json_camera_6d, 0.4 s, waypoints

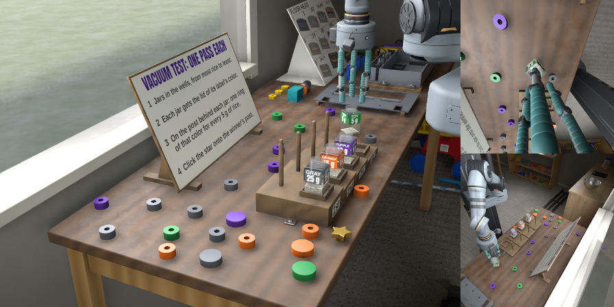R 335 -159 1470, 4 91 41, 94 -17 29, 45. Base. Camera 590, -4 -91 -42
{"arm": {"position": [0.335, -0.159, 1.470], "rotation": [-0.329, -0.377, 0.866, 0.944, -0.166, 0.286], "gripper": 0.045}, "base": [0.000, 0.000, 0.000]}

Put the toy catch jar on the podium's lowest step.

{"arm": {"position": [0.338, -0.158, 1.480], "rotation": [-0.329, -0.388, 0.861, 0.944, -0.167, 0.285], "gripper": 0.045}, "base": [0.000, 0.000, 0.000]}
